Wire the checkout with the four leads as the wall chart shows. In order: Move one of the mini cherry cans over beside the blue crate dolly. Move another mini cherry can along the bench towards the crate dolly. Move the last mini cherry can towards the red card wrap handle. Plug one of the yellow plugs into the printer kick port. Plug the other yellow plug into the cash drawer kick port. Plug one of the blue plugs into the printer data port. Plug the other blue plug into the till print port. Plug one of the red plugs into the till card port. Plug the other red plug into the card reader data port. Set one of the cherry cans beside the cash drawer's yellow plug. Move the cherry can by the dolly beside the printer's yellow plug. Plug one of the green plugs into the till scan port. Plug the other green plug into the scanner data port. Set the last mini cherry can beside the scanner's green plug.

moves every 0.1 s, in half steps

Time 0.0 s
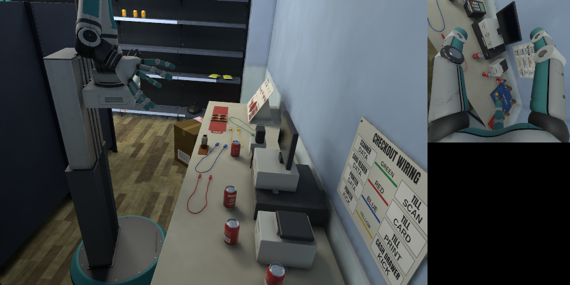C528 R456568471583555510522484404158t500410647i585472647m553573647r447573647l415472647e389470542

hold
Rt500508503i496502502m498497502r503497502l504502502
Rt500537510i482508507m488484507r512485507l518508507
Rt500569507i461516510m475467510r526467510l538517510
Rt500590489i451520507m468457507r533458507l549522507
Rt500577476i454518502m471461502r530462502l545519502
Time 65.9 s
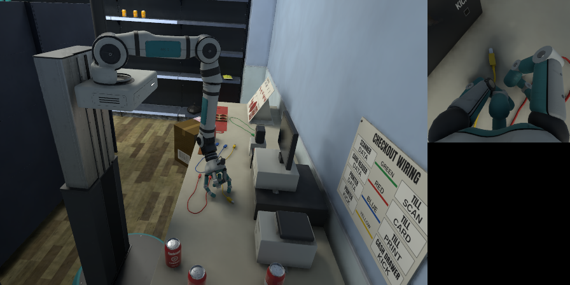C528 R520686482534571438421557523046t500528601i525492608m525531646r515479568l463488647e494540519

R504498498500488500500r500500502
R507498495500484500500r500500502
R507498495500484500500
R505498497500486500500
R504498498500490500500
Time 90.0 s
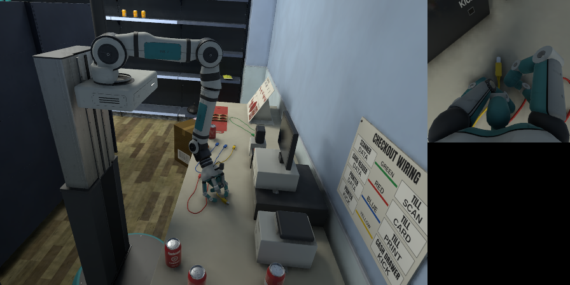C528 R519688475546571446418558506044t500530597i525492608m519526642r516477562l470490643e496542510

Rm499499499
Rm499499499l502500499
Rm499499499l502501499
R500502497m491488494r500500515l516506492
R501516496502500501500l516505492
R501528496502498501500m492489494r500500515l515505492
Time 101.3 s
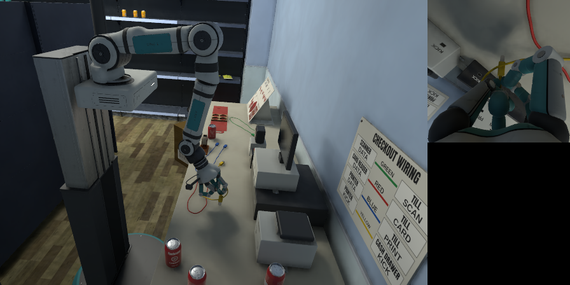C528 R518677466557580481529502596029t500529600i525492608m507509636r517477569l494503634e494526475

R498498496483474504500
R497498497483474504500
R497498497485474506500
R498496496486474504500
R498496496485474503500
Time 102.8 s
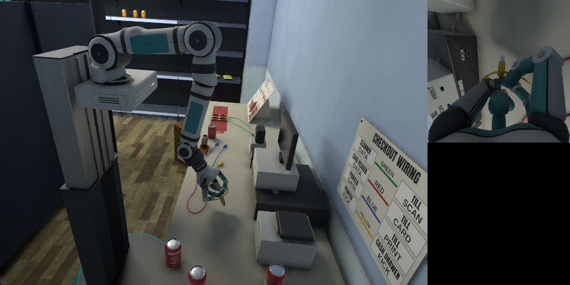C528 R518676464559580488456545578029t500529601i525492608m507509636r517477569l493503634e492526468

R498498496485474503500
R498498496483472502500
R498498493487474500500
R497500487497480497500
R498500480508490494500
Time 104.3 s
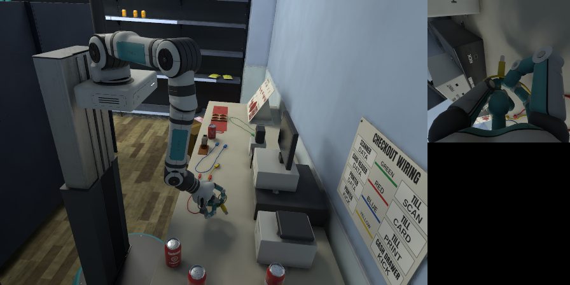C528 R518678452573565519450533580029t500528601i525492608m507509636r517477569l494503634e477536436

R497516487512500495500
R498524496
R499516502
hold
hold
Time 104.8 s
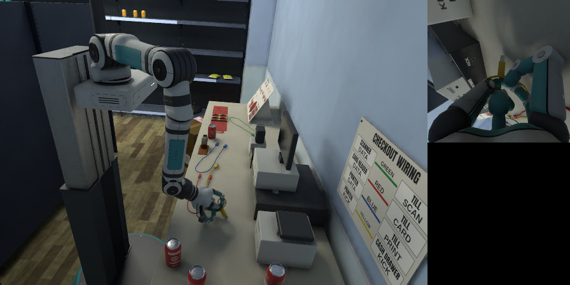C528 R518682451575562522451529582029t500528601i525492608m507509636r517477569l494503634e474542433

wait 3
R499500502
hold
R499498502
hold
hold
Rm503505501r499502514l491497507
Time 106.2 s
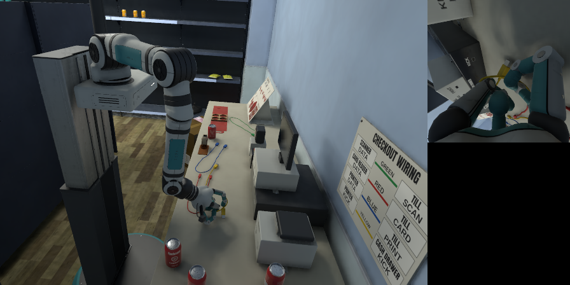C528 R518682451575563522451529582037t500528601i525492608m513518636r517477570l483497637e474542433

Rm508510506l484493507
Rm505506505l486494506
Rm503504504l489495505
Rm503503504
Rm503503503l496498502
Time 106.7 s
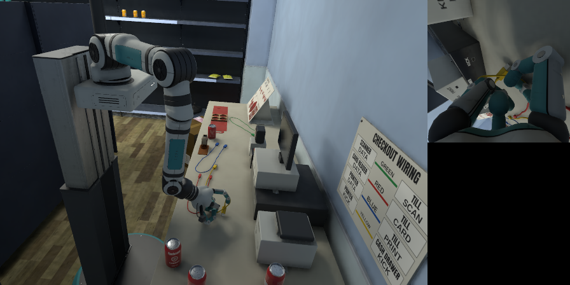C528 R518682451575563522451529582045t500528601i525492608m520529644r517477570l466490646e474542433

hold
hold
hold
R484482497
R472466493r499502515
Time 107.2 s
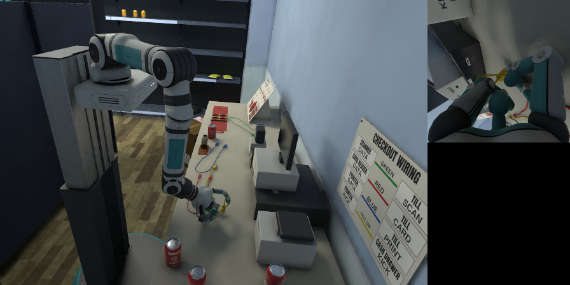C528 R517681451575563522451529582046t500528601i525492608m522530646r516478570l464489646e474540433

R464454491
R464450491
R464444491l499499500
R465442492
R471450491
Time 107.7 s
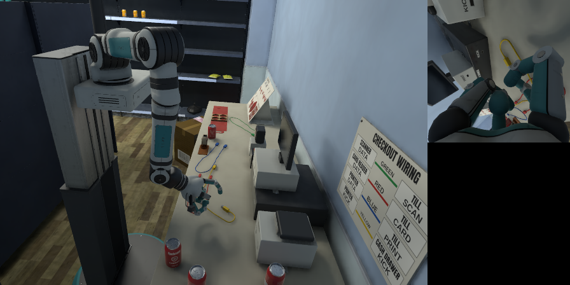C528 R508669448575563522451530582047t500528601i525492608m523531646r517478570l463488647e466527427

R478464495
R488480498
hold
hold
hold
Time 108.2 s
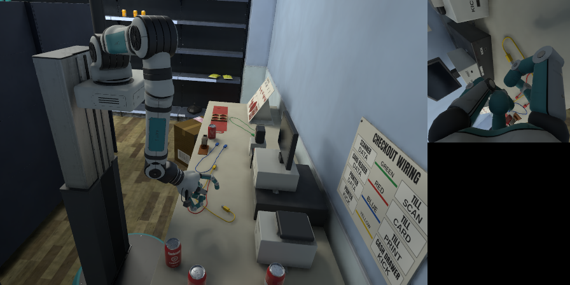C528 R505663447575563522451529582047t500528601i525492608m523531646r517478570l463488646e463522426

R502500501502504507500r500500502
R506502502504508517500
R511502506505512525500r500500502
R512504507504516529500r500500502
R513504506503518531500
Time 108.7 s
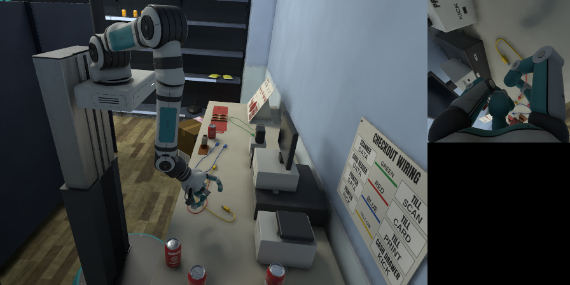C528 R507664448563575518455517588047t500528600i525492608m523531646r516478568l463488646e468516433

R515504504504520529500
R513504506503522528500r500500502
R513504506503524528500r500500502
R513504506502526525500r500500502
R513504506501526524500
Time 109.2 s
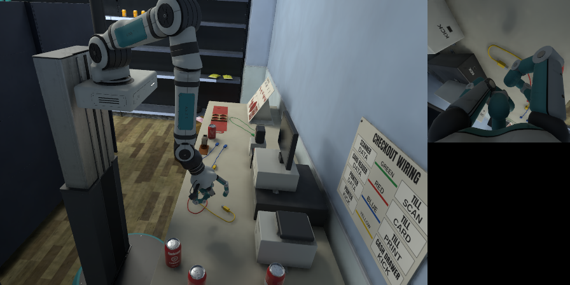C528 R510666449545589508473504596047t500529599i525492608m523531646r516478567l463488646e476509446

R512504505501528524500
R513504503502530523500r500500502
R513506506501530521500r500500502
R512506505499530520500r500500502
R512504505500530518500
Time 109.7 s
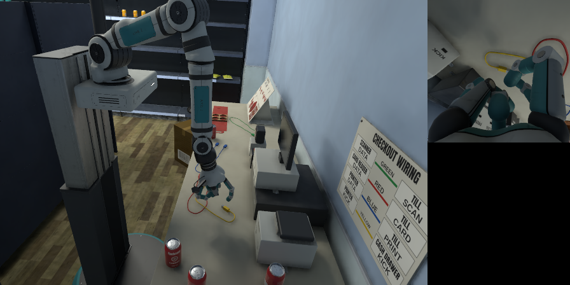C528 R514668449527596499501501600047t500529599i525492608m523531646r516478566l463488646e482508456

R512504505502532517500
R512504505500532516500
R510504503500532516500r500500502
R510504503501534514500
R510504503501534514500
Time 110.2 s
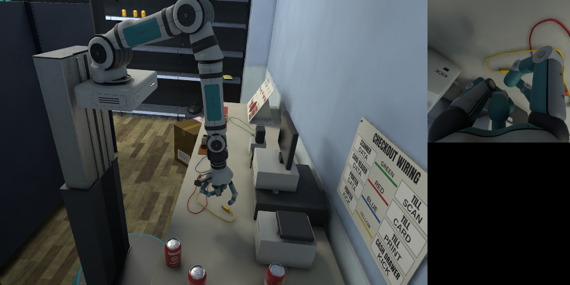C528 R517670450512599494531502595047t500529599i525492608m523531646r516478565l463488646e485509463

R510504503501534514500
R510506503501534511500
R509506502501534511500r500500502
R509504502501534511500
R512504502501534511500
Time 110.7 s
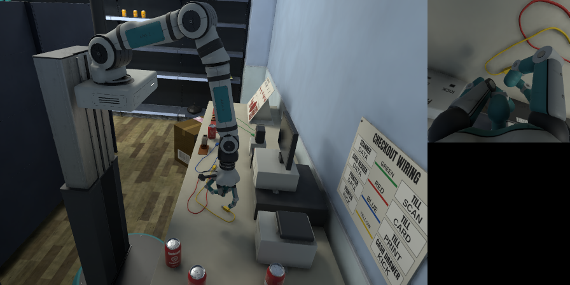C528 R520672451498600494560506580047t500529599i525492608m523531646r516478565l463488646e488513466

R509504502503534513500
R509504502504534511500
R510504500502534510500r500500502
R507504501502534510500
R509504502504534511500
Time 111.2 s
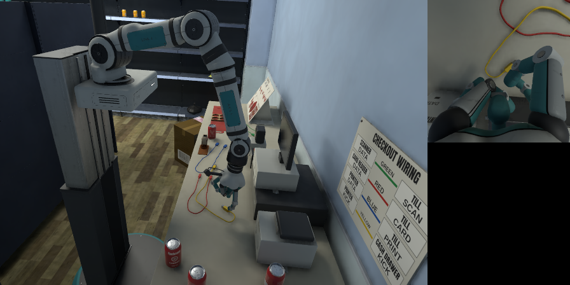C528 R522673452487599499581512557047t500529598i525492608m523531646r516478564l463488646e490518466

R510504500504534511500
R508504499504534511500
R507504501505534509500r500500502
R507504501505534509500
R507504501505534509500
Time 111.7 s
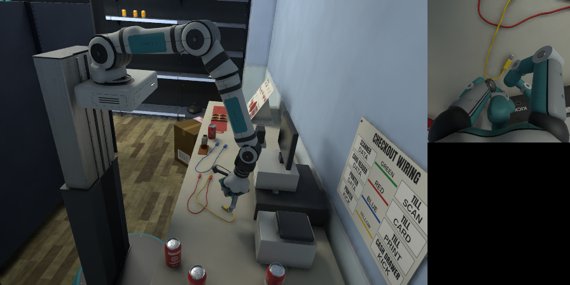C528 R525675452478597509594519529047t500529598i525492608m523531646r516478564l463488646e491525464

R507504501505534512500
R507504501505534512500
R507504501507534511500r500500502
R507504501508534512500
R508506499508532512500
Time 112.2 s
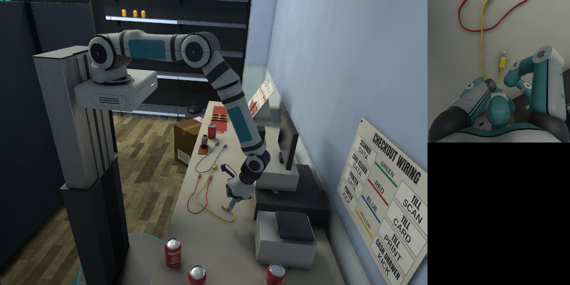C528 R527676453472593523596529500047t500529598i525492608m523531646r516478563l463488646e491533461

R510518498507528511500
R511530493506524508500
R509536492r500500502
R506532492
R503518497
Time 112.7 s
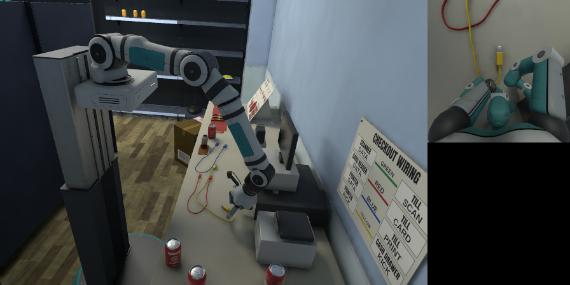C528 R530684452471591530593534488047t500529598i525492608m523531646r516478563l463488646e491546458

hold
hold
R498498499r500500502
R498498499500502500500
hold
hold
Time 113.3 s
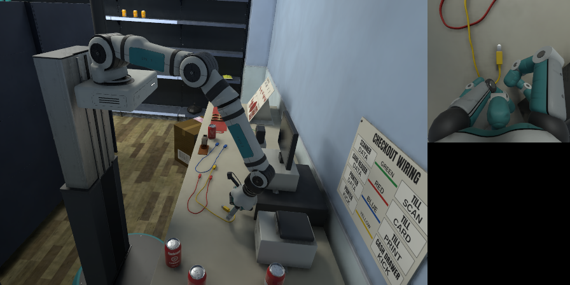C528 R530684452471591531593534487047t500529598i525492608m523531646r516478562l463488646e490547458

R476494504r500500516
R454490509500498500500r501499516
R440488513r500500516
R440490513r500501515
R454498509
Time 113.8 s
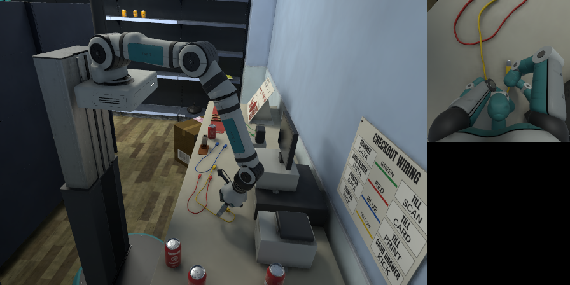C528 R519683454471591530593534488048t500529599i525492608m523531646r517477566l463488646e490538457

R472508503
R483512499
R489508494
R488504490
R485502490m498504501
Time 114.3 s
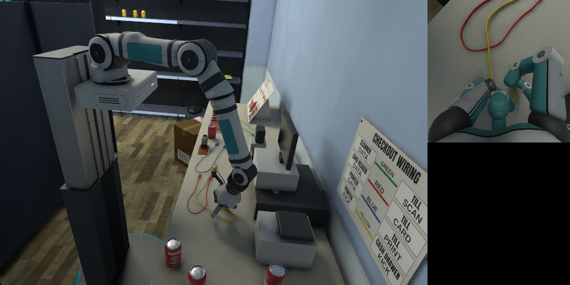C528 R515684453471591530593534488047t500529599i525492608m523529646r517477567l463488646e489538455

R486494491m498506502
R494484492m498508503
R515486494m500503501
R537492496m501498499r499502514
R551504495m501496499
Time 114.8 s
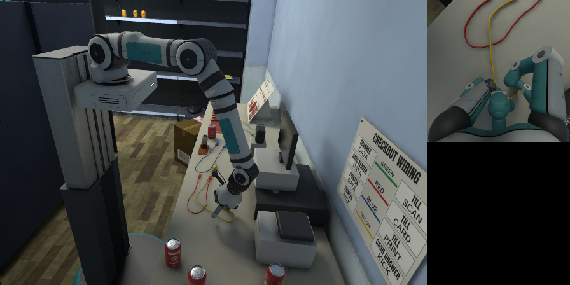C528 R517682451471591530593534488050t500529600i525492608m522535648r517477567l463488646e489538455

R553512495m501497499
R545512496
R533508498
R516504500
hold
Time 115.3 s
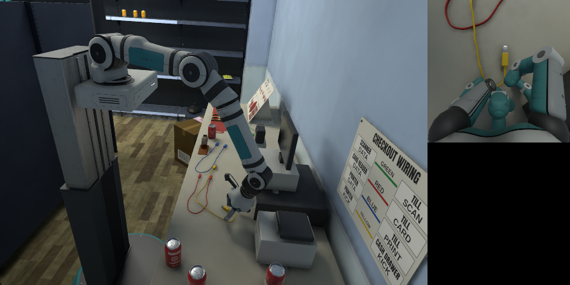C528 R528685450470591530593535488049t500529600i525492608m522532647r517477568l463488646e490547457

hold
hold
hold
R475488508r500500502
R450478516
R442478517r500500502
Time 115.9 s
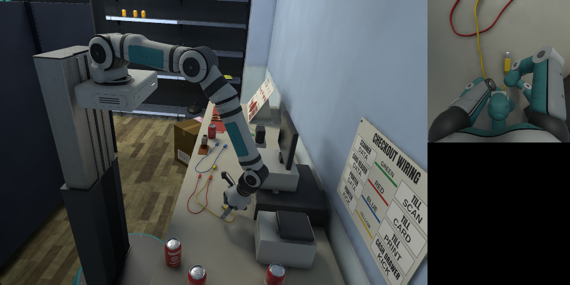C528 R523683452471591530593534488048t500529600i525492608m522532647r517477566l463488646e490541456

R446488515r500500502
R465502510r500500502
R485510506
R496512502
R499510502r500500502
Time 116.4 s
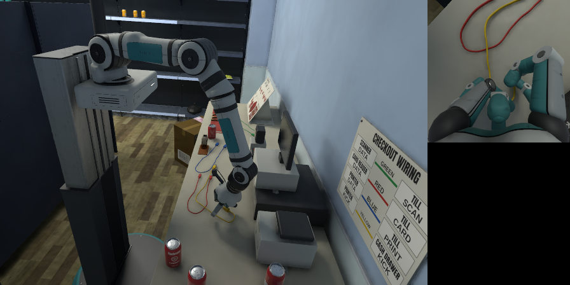C528 R515684454471591530593534488048t500529599i525492608m523532647r517477565l463488646e489537456

R497506500r500500502
R494502501m500501500r500500502
R493500496
R491500495
R489500494
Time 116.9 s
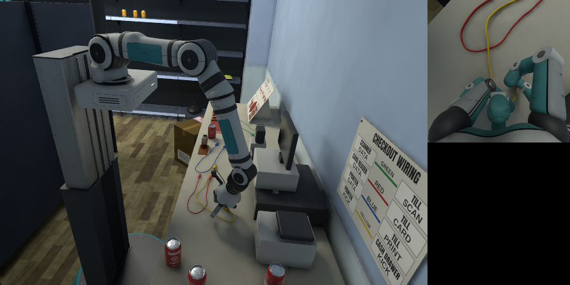C528 R515684454471591530593534488047t500529598i525492608m523529646r517477564l463488646e489538455

R489498491m500502501r500500502
R489500491m500501501
R489500491
R488500493
R489500494
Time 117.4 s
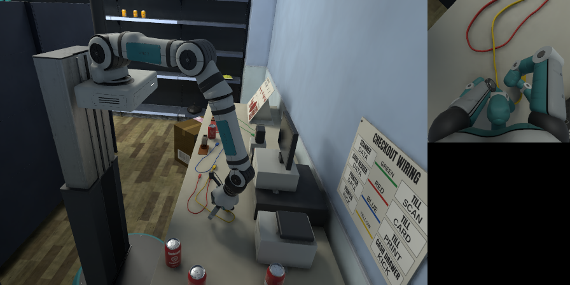C528 R512685451471591530593534488048t500529598i525492608m523531646r517477563l463488646e488537454

R491500492r500500502
R492500494
R494498495
R496494499
R497486500
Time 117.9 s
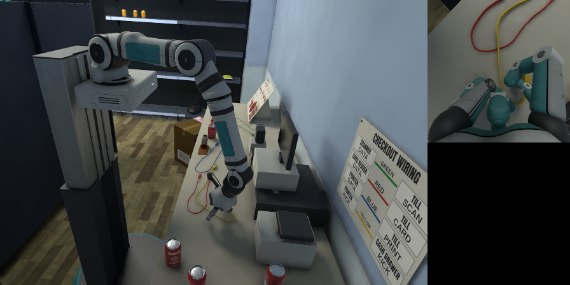C528 R511685450470591530593534488048t500529598i525492608m523531646r517477563l463488646e488537452

R504482501r500500502
R531488500
R560500500
R574510501
R571516502
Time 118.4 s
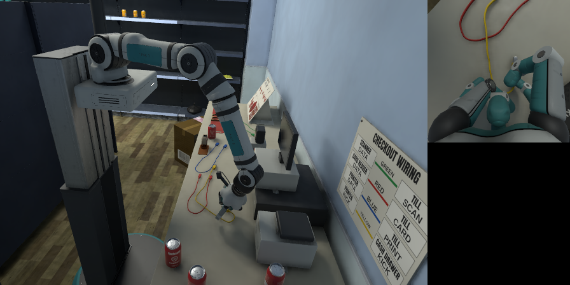C528 R522684450470591530593534488048t500529598i525492608m523531646r517477562l463488646e489542455

R543510502r500500502
hold
R500498500
hold
hold
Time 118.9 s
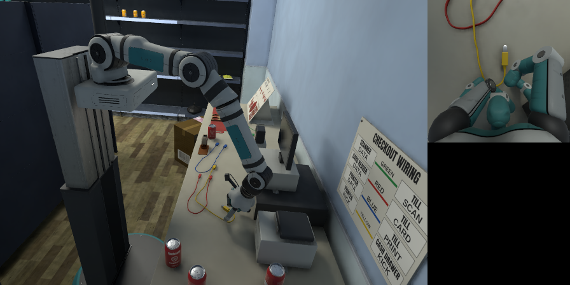C528 R528685450470591530593534488048t500530597i525492608m523531646r517477562l463488646e490547457

Rr500500502
R497498500
hold
R493496502r500500515
R475490508
R453482516
R444484518r499501514
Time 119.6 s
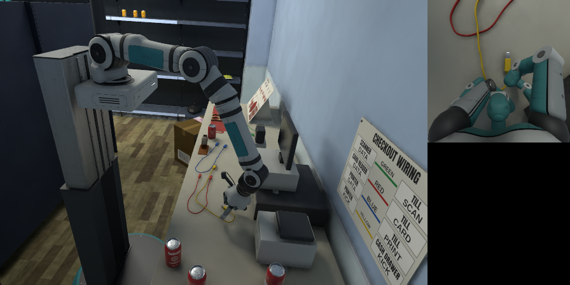C528 R524684451471591530593534488049t500529598i525492608m523531646r517476565l463488646e490541456

R448490516r499502513
R464502512
R484510507
R495512503
R497510500
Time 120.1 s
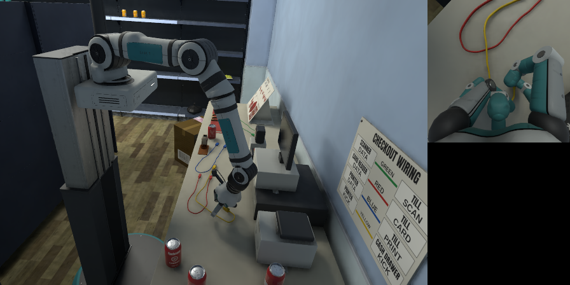C528 R515684454471591530593534488048t500529598i525492608m523530646r517476566l463488646e489538456

R497506500r499502514
R497504503
R499502504
R502502507
R505502509
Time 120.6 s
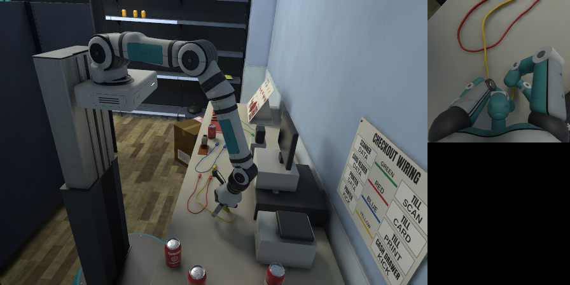C528 R516685455471591530593534488046t500529599i525492608m522527645r517476567l463488646e490538456

R507500511m501503501
R507500511
R505500509
R505502509
R506504508
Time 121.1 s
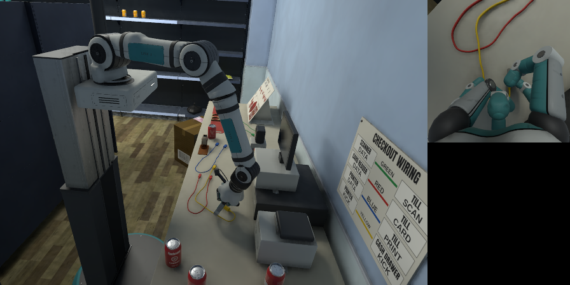C528 R518685457471591530593534488047t500529599i525492608m523528645r517476567l463488646e491539458

R506504508
R505500507
hold
R499498502
hold
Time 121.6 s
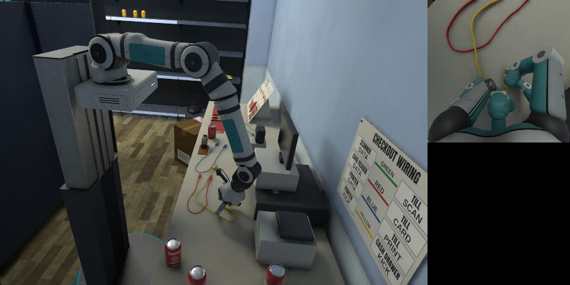C528 R520685459471591530593534488048t500529599i525492608m523530646r517476567l463488646e491540459

Rr499502514
Rr500500502
R498496499
R500494500r500500502
R500488500r500500502
R502484501
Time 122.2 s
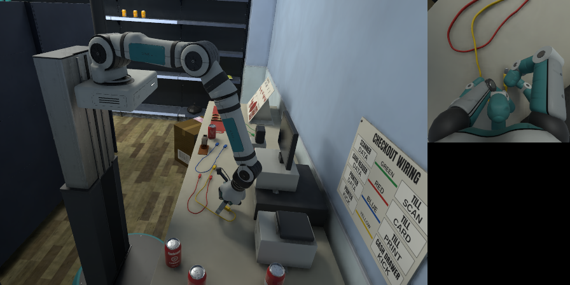C528 R520684459470591530593534488048t500529598i525492608m523530646r517476565l463488646e491539459

R519488495
R539496491r500500502
R547508490r500500502
R545514490r500500502
R526510493
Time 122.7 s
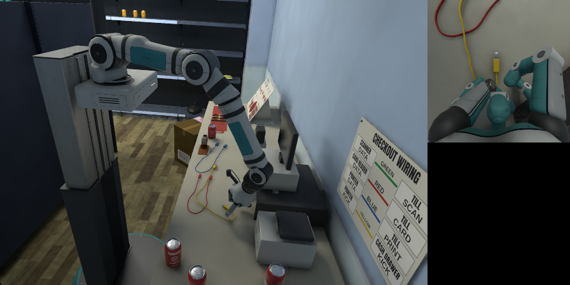C528 R529685457470590530593535488048t500529597i525492608m523530646r517476564l463488646e492546460

hold
hold
Rr500500502
hold
hold
R490496518r500501514
